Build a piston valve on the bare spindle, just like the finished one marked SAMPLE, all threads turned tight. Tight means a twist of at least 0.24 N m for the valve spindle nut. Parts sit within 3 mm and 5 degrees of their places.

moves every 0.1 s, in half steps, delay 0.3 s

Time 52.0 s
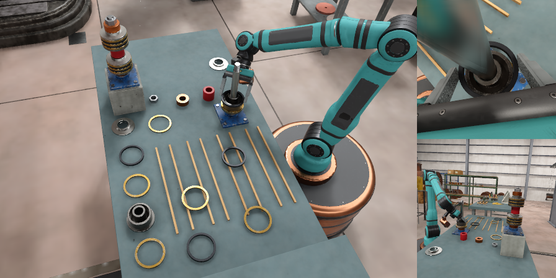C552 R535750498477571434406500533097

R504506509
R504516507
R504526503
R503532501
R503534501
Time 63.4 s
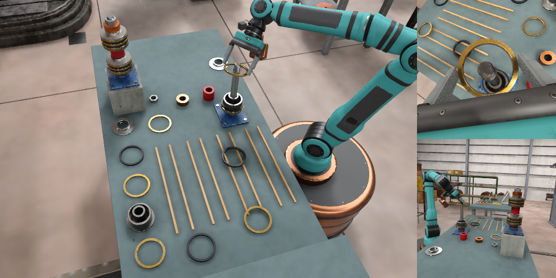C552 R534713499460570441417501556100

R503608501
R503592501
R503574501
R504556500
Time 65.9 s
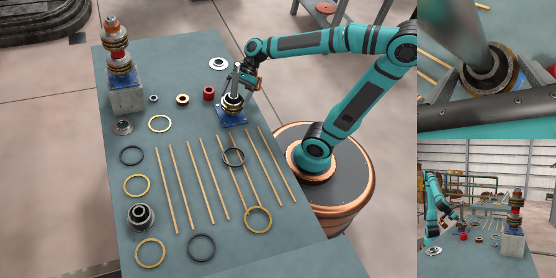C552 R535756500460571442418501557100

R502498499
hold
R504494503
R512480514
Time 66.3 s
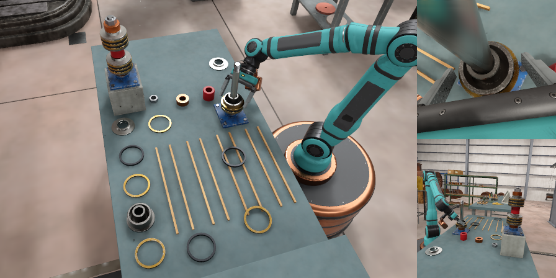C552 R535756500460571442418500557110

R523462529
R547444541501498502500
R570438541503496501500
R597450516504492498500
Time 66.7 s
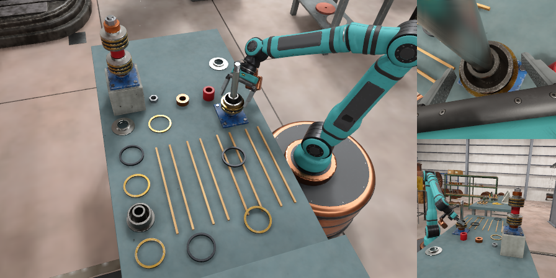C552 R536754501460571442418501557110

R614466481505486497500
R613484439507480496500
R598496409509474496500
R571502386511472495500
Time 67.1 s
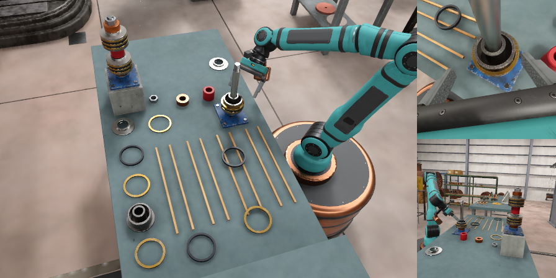C552 R547746506461571442417500555110

R546502377511470495500
R525500376511472495500
R511500378509472496500
R504500382507474496500
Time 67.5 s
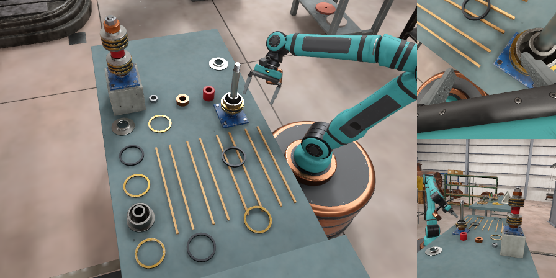C552 R561745492470575441410499544110

R498500385507474496500
R496500384507476496500
R489506385508474498500
R484510383508474498500
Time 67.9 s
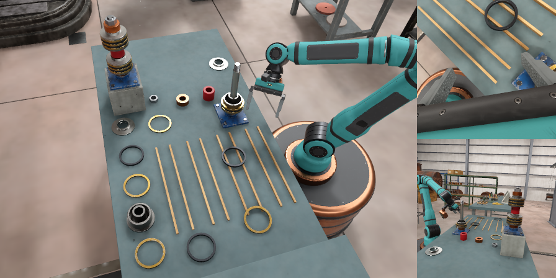C552 R563745472481579442405500530110

R468524386509472500500
R451538393509472500500
R430554410509472500500
R417568432509474500500
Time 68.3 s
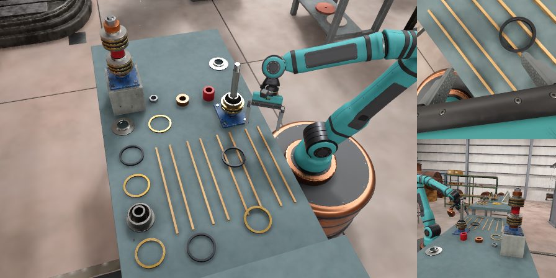C552 R561747454491582444401500517110

R411572457509478500500
R417572477506482499500
R428562491
R441550498501494502500
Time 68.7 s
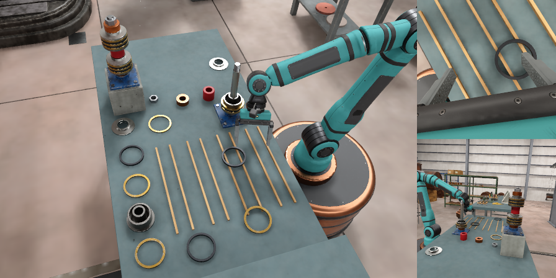C552 R550755441499586448400500502110

R459534503
hold
hold
R498500501
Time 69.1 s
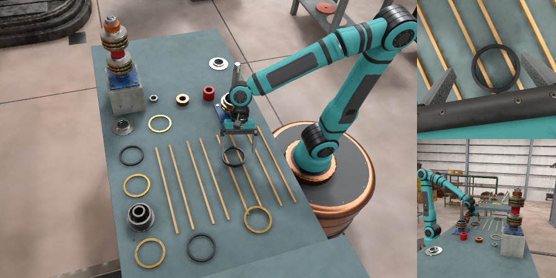C552 R538765439503587450400500495110

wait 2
R500508500
R501516502499500498500
R501524502
R501526502
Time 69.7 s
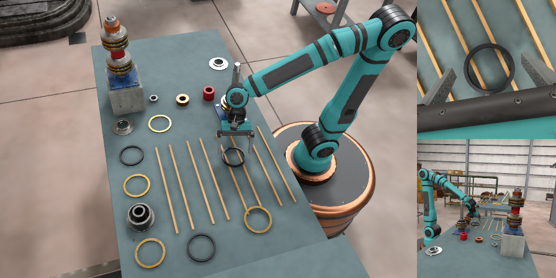C552 R536767439502587450400500495110

R501526502
R500524500
R500516500
hold
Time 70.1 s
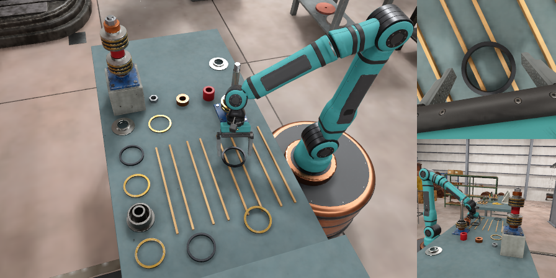C552 R536770439503586450400500495110

R503502501
hold
hold
hold
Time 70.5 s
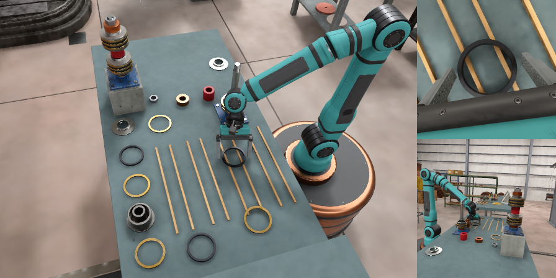C552 R536773439503586450400500495110

R502498499500500500472
hold
hold
hold
hold
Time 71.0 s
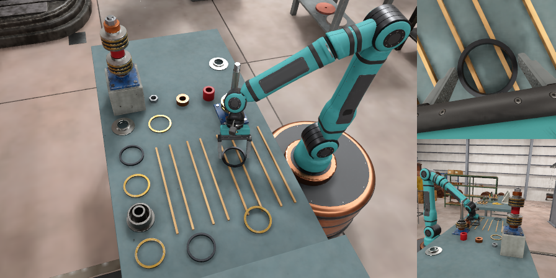C552 R536774439503586450400500495097

hold
R501484502
R501458502
R502424504
R501392506498500501500
R502368508496500502500
R501356511494500501500
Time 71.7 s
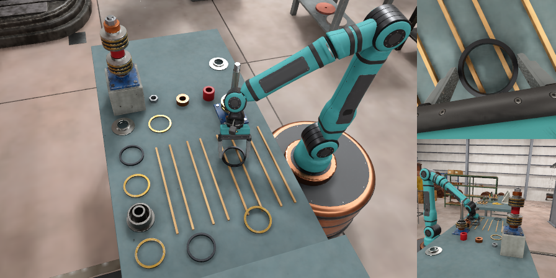C552 R536772439503586450400501495097

R502350513491500500500
R500350513490500498500
R501350515488500499500
R502350517488500499500
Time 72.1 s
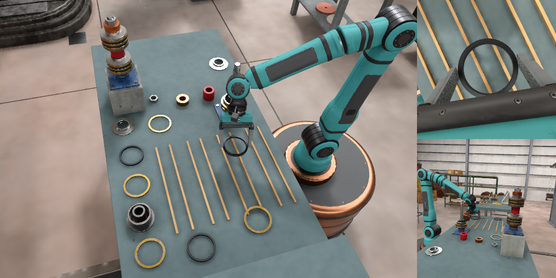C552 R536754441502586449400500495097

R503348519488500499500
R503350523488500499500
R501352529488498499500
R502354535488498499500
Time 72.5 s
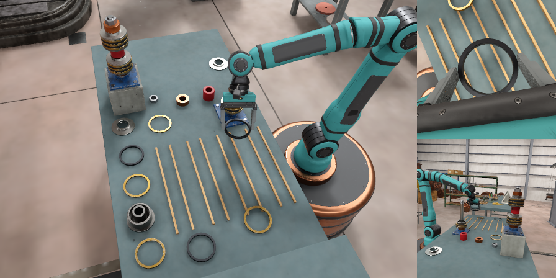C552 R536730443502583444400500496097

R501364551489500501500
R501378573489500501500
R500408598488500499500
R501444623490500498500
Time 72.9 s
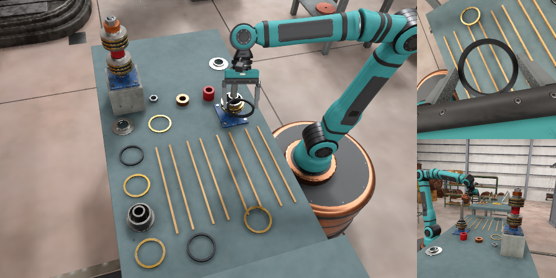C552 R536707447503580440400500495097

R501476636490500498500
R500496643490500498500
R499510646491500500500
R499522646491500500500
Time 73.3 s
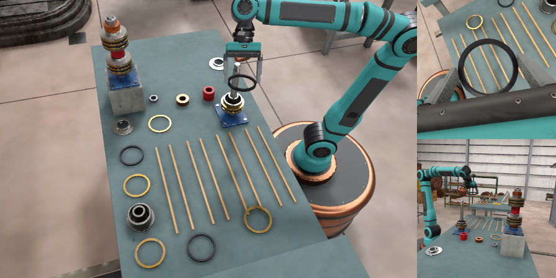C552 R536690461503576435400500496097

R501544631
R503572608
R502602575
R501626542
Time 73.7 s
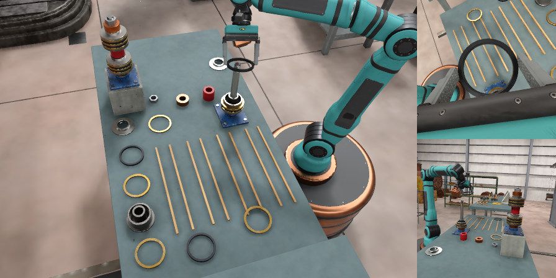C552 R536691483503572431400500496097

R503640519
R503646505
R503642501
R503636501
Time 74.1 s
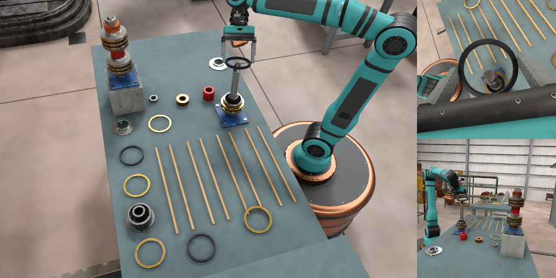C552 R536704498503571429400500496097

R503624501
R504612500
R504594500500500500500
R504576498
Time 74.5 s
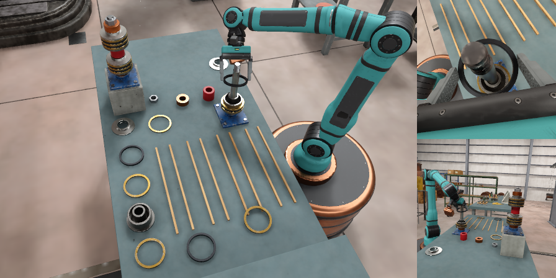C552 R535727498503571429400500496097

R502556499
R502538499
R502524499
R502514499
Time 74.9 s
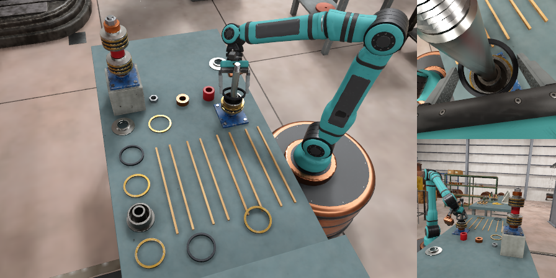C552 R536744499503571429400500496097

R502508499
hold
hold
hold
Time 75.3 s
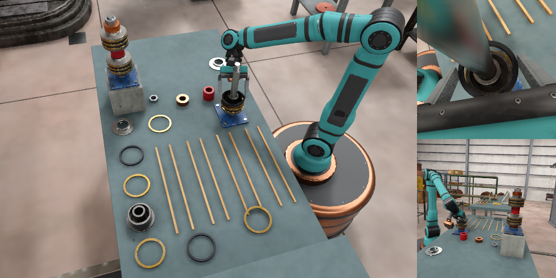C552 R536749498503571429400500496097

R504496503
R504496507
R504502507500498500500
R502510504
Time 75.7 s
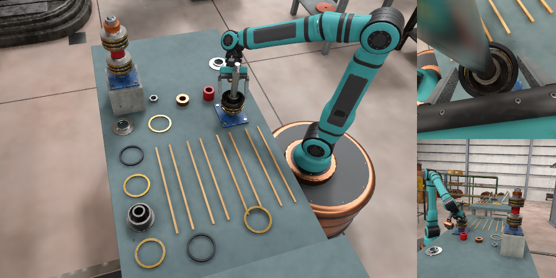C552 R536750499503571430400500496097

R503518501
R502520499
R502516499
hold
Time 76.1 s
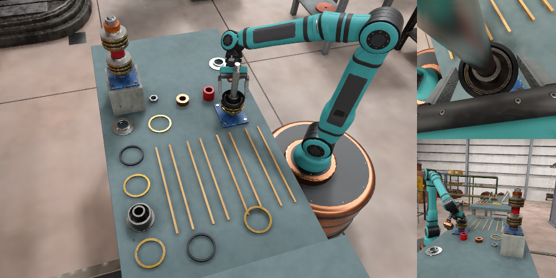C552 R536751499504571430400500495097

hold
hold
hold
R502498499502500499513
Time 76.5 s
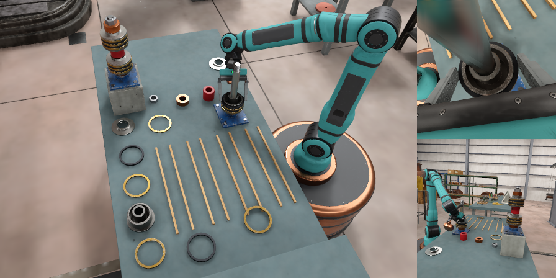C552 R536754499504571429400500495097

hold
hold
hold
R502488508
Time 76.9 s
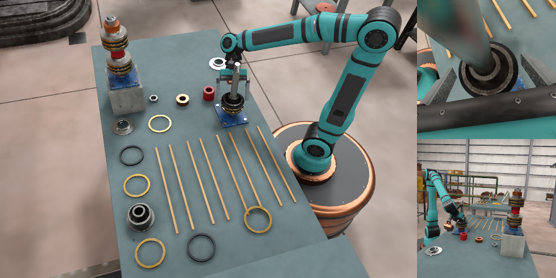C552 R536754499504571430400500495110

R500472527
R491450545
R474430560
R446424554500496500500
R416426538503490501500
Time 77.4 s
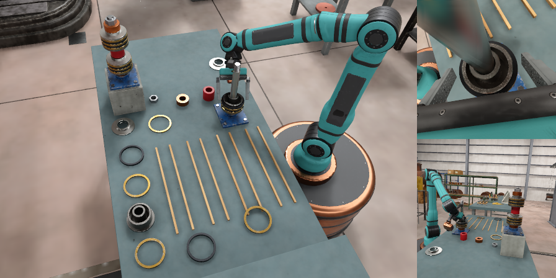C552 R536753501504571430400500495110

R392436512503482501500
R380448488503474501500
R377458468505468502500
R378468449505464502500
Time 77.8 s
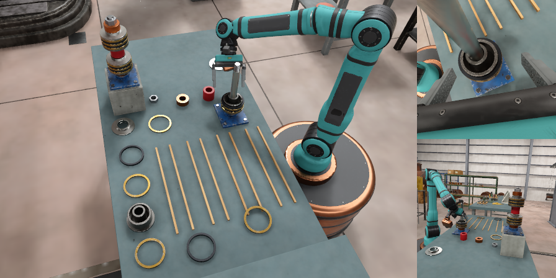C552 R529742509505572430400500493110

R384474433506460504500
R391482420506458504500
R397488411506458504500
R403492403506458504500
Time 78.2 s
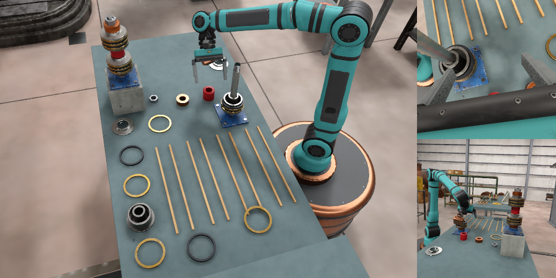C552 R509735507516574434403500477110

R407494399504458504500
R411496397504458504500
R412498396504458504500
R413502394504458504500
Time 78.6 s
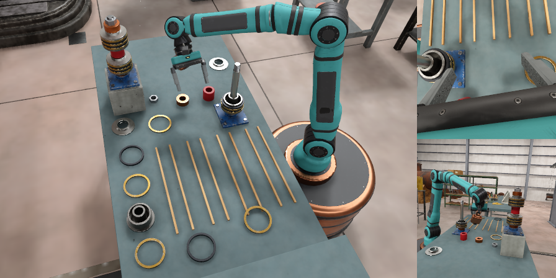C552 R492732494529577443411500455110

R417508392505458506500
R420514388505460506500
R426522387504460507500
R431532385504458507500
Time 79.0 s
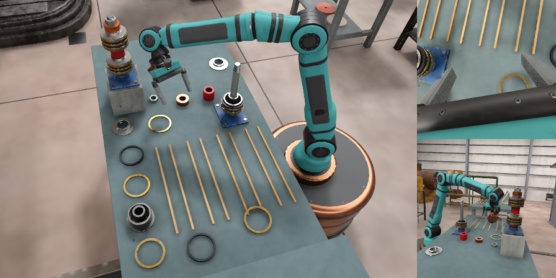C552 R477732478540579453424500435110

R437542384504458507500
R444548383504458507500
R451556384503458505500
R455560384501458506500
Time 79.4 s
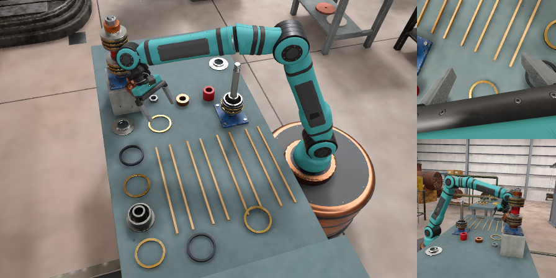C552 R464736461546582466441500420110

R461566385502458508500
R465570385502460508500
R468572386502464508500
R471574389501468506500
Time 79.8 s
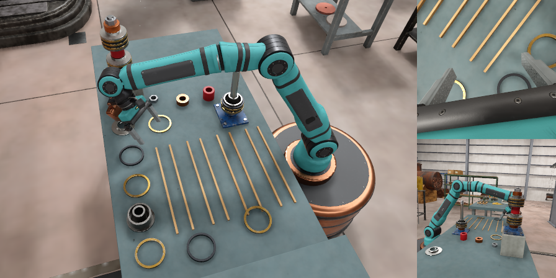C552 R455744442550584479461500408110

R475572396500474504500
R479566405500482504500
R484556419499488503500
R488550430
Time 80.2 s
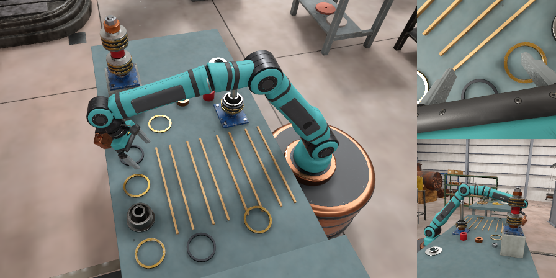C552 R449756424550586491482500402110

R491538446
R495522467
R497508486
hold
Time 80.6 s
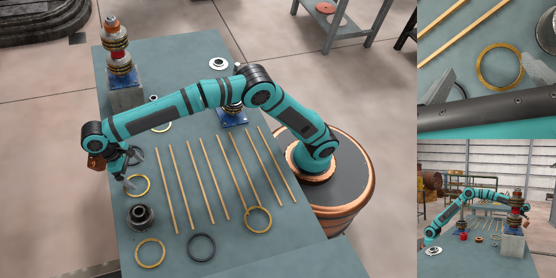C552 R446766410550587496491500400110

hold
hold
R503506501500498500500
R504514503
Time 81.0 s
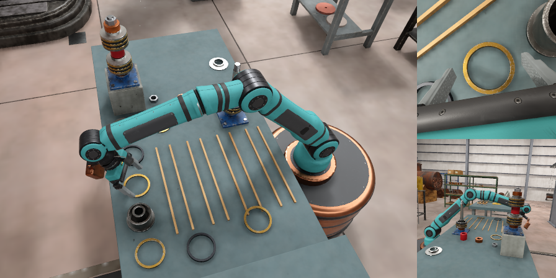C552 R445769406549587495491500400110

R504520503
R503522501500498500500
R501522502
R501522502
R501516502
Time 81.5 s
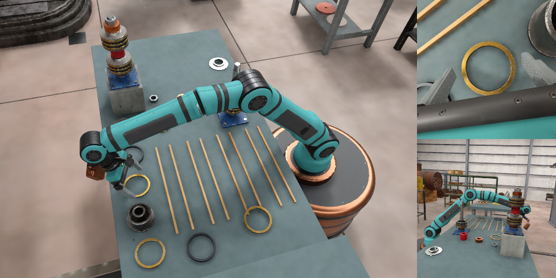C552 R445771406550587496492500400110

hold
hold
hold
hold
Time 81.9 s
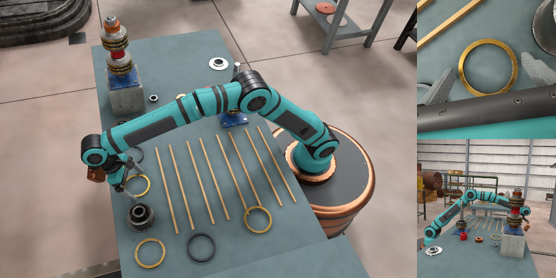C552 R445775406550587496492500400110

R503496501500500500474
hold
hold
hold
hold
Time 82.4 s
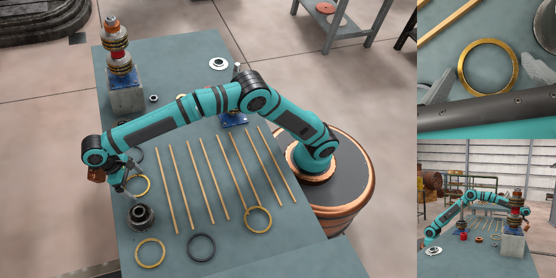C552 R445776406550587496492500400109

hold
R505484502
R513460503
R536438509501498502500
R567424518500492504500
R597422528501486506500
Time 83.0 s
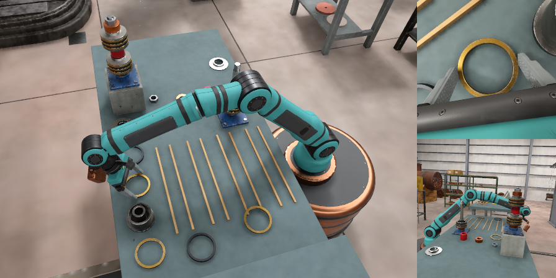C552 R445775407550587496492500400100

R616424536500478509500
R626432542499470512500
R629436547498462514500
R628438550499458516500
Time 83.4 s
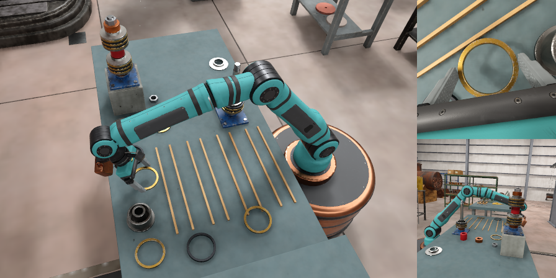C552 R455764409548588499497500400100

R628438555497456517500
R623436559496454515500
R621434567496454513500
R616432572496454511500
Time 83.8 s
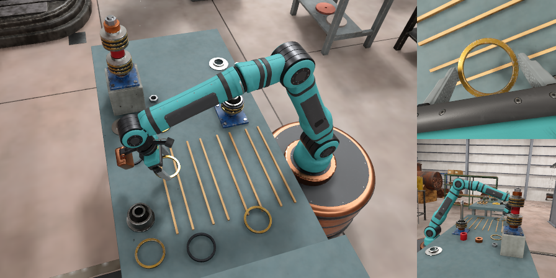C552 R476754416540591507517500401100

R613430578497454508500
R608428582498454505500
R602426588501454502500
R599424591503454496500
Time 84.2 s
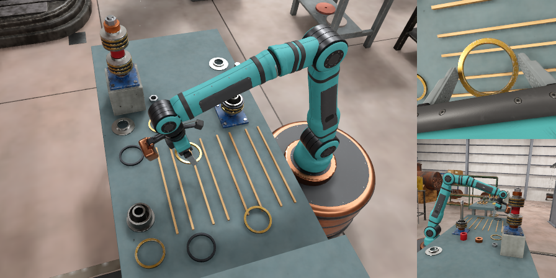C552 R495745426531594514541500409100

R597422595505454493500
R597420599509454491500
R593420601513456489500
R589420603518456487500
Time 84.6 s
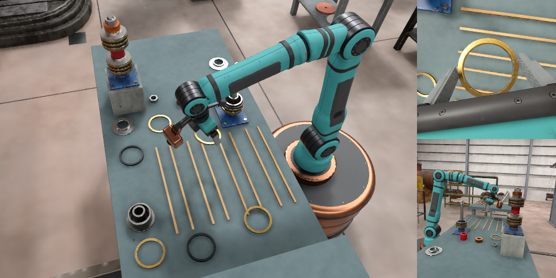C552 R511733440525594521563500423100

R584422606521456485500
R576422607525458483500
R566422610528460484500
R552424613532462484500
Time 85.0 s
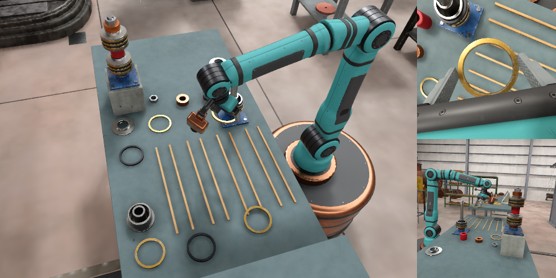C552 R526721456524591533581501441100

R538424620533462486500
R523424627534464487500
R509426634531470491500
R495446632524478495500
